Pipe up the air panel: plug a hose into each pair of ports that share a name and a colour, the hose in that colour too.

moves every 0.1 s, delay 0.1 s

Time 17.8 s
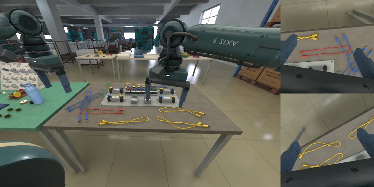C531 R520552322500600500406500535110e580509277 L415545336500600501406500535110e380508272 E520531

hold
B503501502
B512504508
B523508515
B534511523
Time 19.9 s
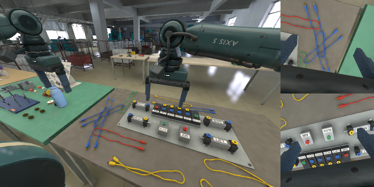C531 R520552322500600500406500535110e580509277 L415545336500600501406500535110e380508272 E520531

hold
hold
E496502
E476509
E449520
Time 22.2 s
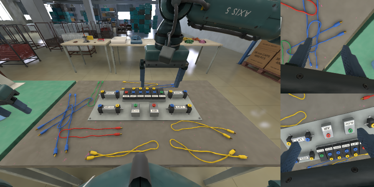C539 R521547320500599510400500500110e595507292 L381576314492597522404498474048e365523231 E500539

R548496493503500500500 L512533539506494501500
R548496493503500499500e538509471 L513530540505494501500e503582542
R548497493503500499500e536511468 L515526542504495501500e514576546
R549496493503500500500e534515466 L518524545504496501500e522559547
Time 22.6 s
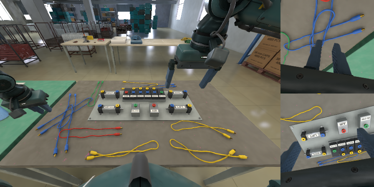C539 R542545317500599515400500500110e612512280 L386590331488595529406499465021e367555249 E500539

R550496493503500500500e532517465 L519522546503497502500e525542545
R550496493504500500500 L520520547502498501500
R549496493504500499500 L519518546502498501500
R549497493503500499500 L519517546502498501500
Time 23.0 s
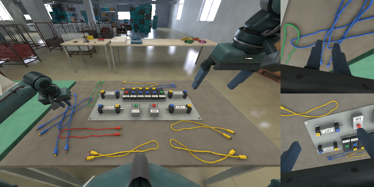C539 R564544314499598521400499500110e625521264 L395600351486594532408500461021e379571269 E500539

R549497493503500500500 L520515546502499501500
R549496494504500500500 L520513545
R549496493504500500500 L518512542501499501500
R549496493504501500500 L515510536
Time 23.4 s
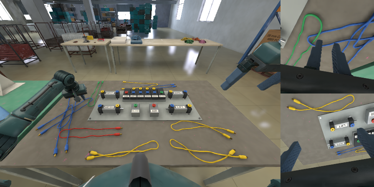C539 R586542311499596527400499499110e631530248 L404606371485593533409500459021e393574285 E500539

R549497493503501499500 L512507529
R547497494503500499500 L507504518501500500500
R542497494503500500500
R536497495503500500500
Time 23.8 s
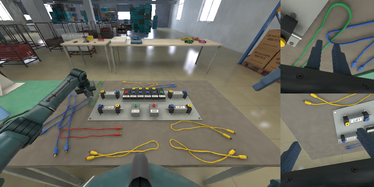C539 R606540308500595531400500500110e633536237 L408609381484593534409500458021e400573291 E500539

R528498496503500499500
R516499498
R505499499
hold
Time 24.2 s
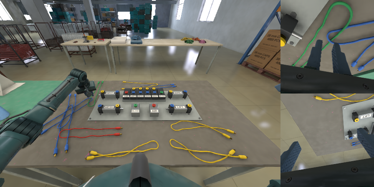C539 R616540306500594534400500500110e633538233 L408609381484593534409500458021e400573291 E500539

hold
L496501501501505500497
L492502502502510500500
L490502503503514500500
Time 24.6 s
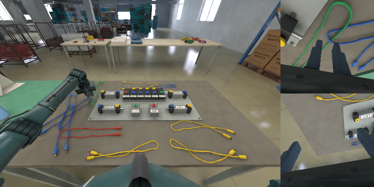C539 R616540306500594534400500500110e633538233 L407609382486592536407500463018e398573290 E500539

L490502503503516499500
L489503502503517499500
L490504502503518500500
L490505503503518500500
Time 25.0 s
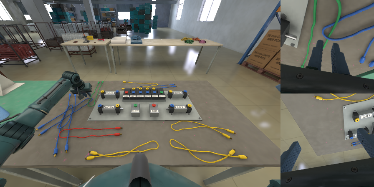C539 R616539306500594534400500500110e633538233 L403611383496591542401502486018e394573286 E500539

L491505502503517500500
L492505502503517500500
L493505502503517500500
L494506501503518499500
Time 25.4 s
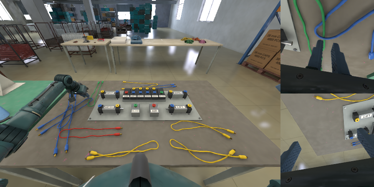C539 R616539306500594534400500500110e633538233 L399613384507589546401502512018e392573284 E500539

L495506501503518499500
L496506501504517500500
L497507500504517500500
L497508500503516500500
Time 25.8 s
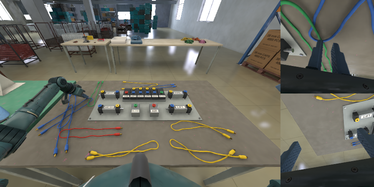C539 R616539306500594534400500500110e633538233 L397615384520586546408501538018e391573284 E500539

L498508501502513500500
L499510500501508500500
L499512500501504500500
L499509500
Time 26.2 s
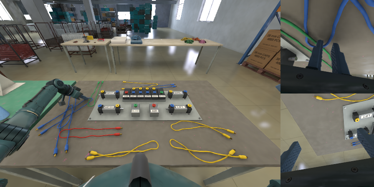C539 R616539306500594534400500500110e633538233 L396619384528585545415500553018e393574285 E500539

hold
L500503500499500500483
hold
hold
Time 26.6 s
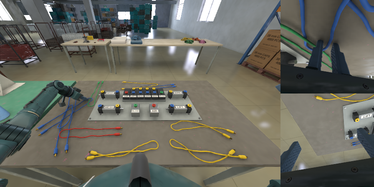C539 R616540306500594535400500500110e633538233 L395620385529584545415500553010e393573286 E500539

hold
hold
hold
hold
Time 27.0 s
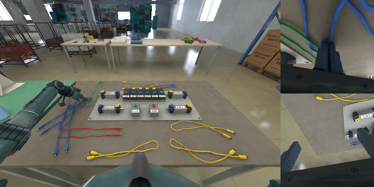C539 R616539306500594534400500500110e633538233 L395620385528585545415500553003e393573286 E500539

hold
L506492502501499499500
L511479505502499498500
L513465506504498498500e492493497
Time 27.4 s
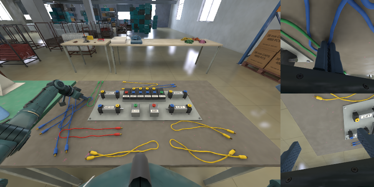C539 R616539306500594534400500500110e633538233 L398616385529584547415500553003e393573285 E500539

L513458505505498497500
L512457503505498497500
L511455501505498497500
L509456498505498497500
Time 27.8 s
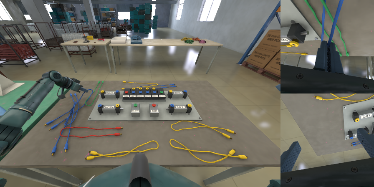C539 R616539306500594534400500500110e633538233 L403597387531579554413500550003e389570284 E500539

L507456497505498497500
L507457495504498497500
L505456493504498497500
L504456491504498498500
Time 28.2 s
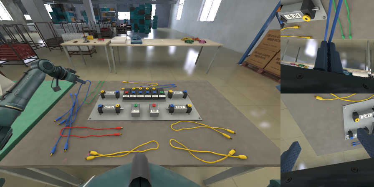C539 R616539306500594534400500500110e633538233 L406578384532573560412500547003e385566282 E500539

L503457490505498498500
L502458488505498498500
L500458487504499497500e490487493
L499457485504499497500
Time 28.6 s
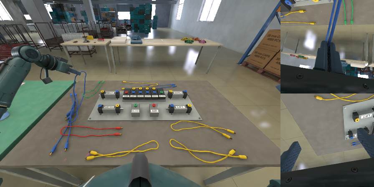C539 R616539306500594534400500500110e633538233 L407559379532568566410500544003e381561279 E500539

L499458483505498498500
L498460481505498498500
L496461480504498498500
L495462478504498498500
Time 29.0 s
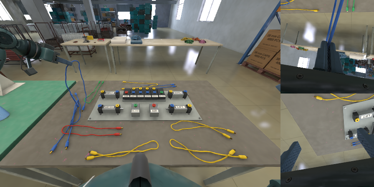C539 R616539306500594534400500500110e633538233 L406541371532562571409500541003e377556276 E500539

L494464476505498498500
L493466475505499498500
L493469475504499498500
L493475478504499498500
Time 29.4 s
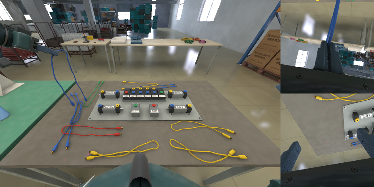C539 R616539306500594534400500500110e633538233 L403527360532556576408500539003e373552270 E500539

L493481481503498498500
L496489489502499499500
hold
hold
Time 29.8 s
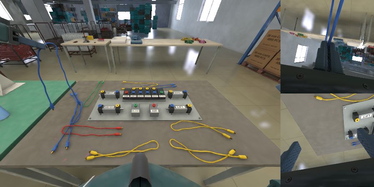C539 R616539306500594534400500500110e633538233 L401521355532553579407500538003e371551266 E500539

hold
hold
hold
hold
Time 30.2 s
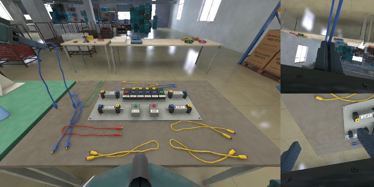C539 R616539306500594534400500500110e633538233 L401521355532553579407500538003e371551266 E500539

hold
hold
hold
hold
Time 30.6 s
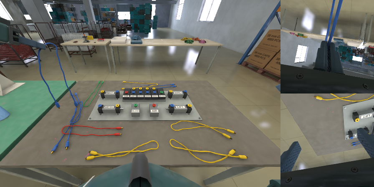C539 R616539306500594534400500500110e633538233 L401521355532553579407500538003e371551266 E500539

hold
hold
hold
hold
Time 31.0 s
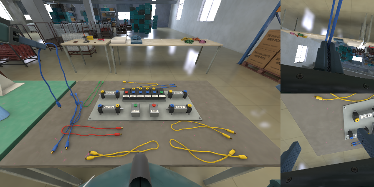C539 R616539306500594534400500500110e633538233 L401521355532553579407500538003e371551266 E500539

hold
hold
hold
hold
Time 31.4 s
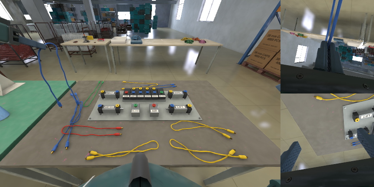C539 R616539306500594534400500500110e633538233 L401521355532553579407500538003e371551266 E500539

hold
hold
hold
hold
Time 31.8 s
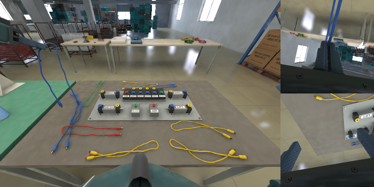C539 R616539306500594534400500500110e633538233 L401521355532553579407500538003e371551266 E500539

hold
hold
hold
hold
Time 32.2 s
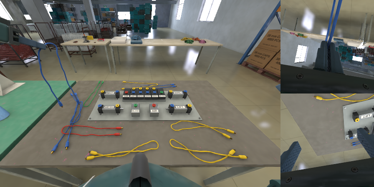C539 R616539306500594534400500500110e633538233 L401521355532553579407500538003e371551266 E500539

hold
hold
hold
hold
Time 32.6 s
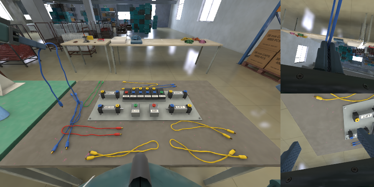C539 R616539306500594534400500500110e633538233 L401521355532553579407500538003e371551266 E500539

L494501488499501500500
L487502475498503501500
L481502466497504501500
L480504463496504501500e488494461
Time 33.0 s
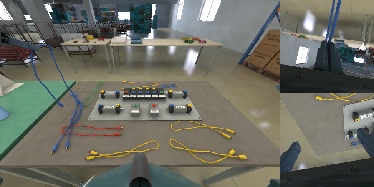C539 R616539306500594534400500500110e633538233 L396522346534555576409500541003e367550257 E500539

L482506464496504501500e493502470
L483507465497504502500e499514485
L482509465497504502500
L479513464496504502500
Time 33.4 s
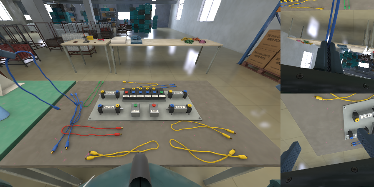C539 R616539306500594534400500500110e633538233 L388525330537559572411499546003e366555249 E500539

L477518463495504502500e505524496
L477524465495505502500e503519486
L478529471494506503500e502516481
L480536483494506503500e503515484
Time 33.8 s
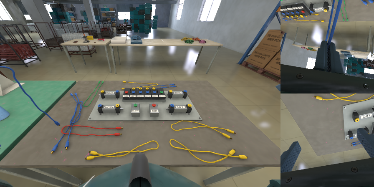C539 R616539306500594534400500500110e633538233 L378534316540565565415500553003e368564244 E500539

L483541499494505503500
L487541516494501504500
L491539527494497504500
L493535532494494504500
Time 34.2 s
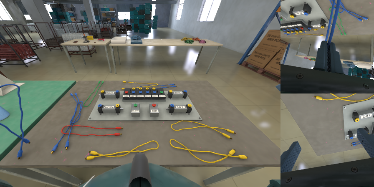C539 R616539306500594534400500500110e633538233 L373552321538573557416500555003e369568242 E500539

L493532534494494504500
L493531535495494504500
L493530536495494503500
L494531536495494503500
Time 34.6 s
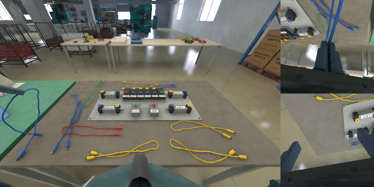C539 R616539306500594534400500500110e633538233 L370566336529579553412500548003e367562244 E500539

L493531535495494503500
L492532535496494503500
L493533535496495502500
L496535534495495502500
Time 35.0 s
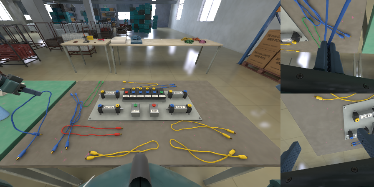C539 R616539306500594535400500500110e633538233 L366580350522584549409501541003e369561255 E500539

L496535531495495503500
L496537528495495503500
L496540525495495503500
L497542523495495502500
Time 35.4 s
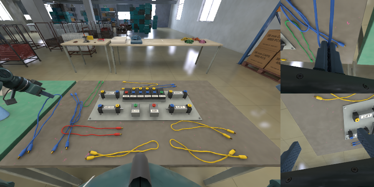C539 R616539306500594534400500500110e633538233 L364597362516589543406500534003e377566269 E500539

L498541519495495502500
L499538513496495502500
L499533509497496502500
R500500500 L499529506497497501500
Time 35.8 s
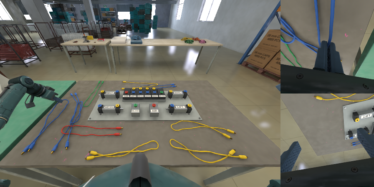C539 R616539306500594534400500500110e633538233 L364613368511592538404500528003e383569277 E500539

L500521503498498501519
L500510501
hold
hold
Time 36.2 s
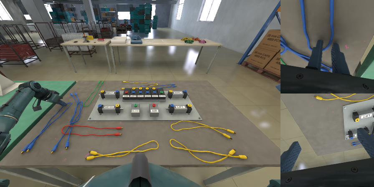C539 R616539306500594534400500500110e633538233 L364619369510593536404500526022e385570279 E500539

L500495499499499500500
L500484497497499500500
L500473494496498501500
L503464491494497502500
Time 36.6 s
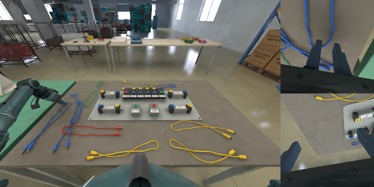C539 R616539306500594534400500500110e633538233 L364613368509594533403500524022e384568279 E500539

L506460488493497501500
L509458487493497501500
L511459486493497501500
L514460485494496501500
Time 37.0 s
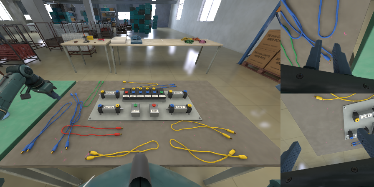C539 R616539306500594534400500500110e633538233 L367595362505597524402500520022e382563279 E500539

L516463484494497501500
L517467485494497501500
L516471487495498501500e497488501
L514478489496499500500e496487501
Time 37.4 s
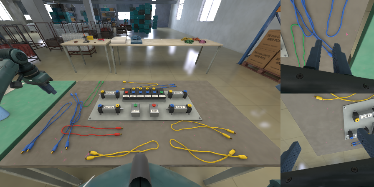C539 R616539306500594534400500500110e633538233 L374580356502599516401500515022e380558279 E500539

L510484492497499500500e497489501
L505492496
hold
hold
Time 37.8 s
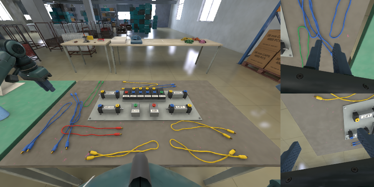C539 R616539306500594534400500500110e633538234 L377576353502599514401500514022e379555279 E500539

L500488501e499489503
L500474501e498479503
L500465500e498473503
L500464500e500474503
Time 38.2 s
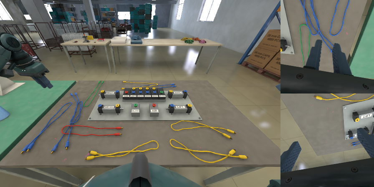C539 R616539306500594535400500500110e633538233 L377566354502599514401500515022e379548280 E500539

L500469500e501477504
L500475500e501481503
L500486500e501489502
hold
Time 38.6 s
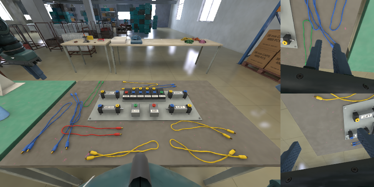C539 R616539306500594534400500500110e633538233 L377556353502599514401500515022e379540281 E500539

hold
hold
B499500499
B495505491
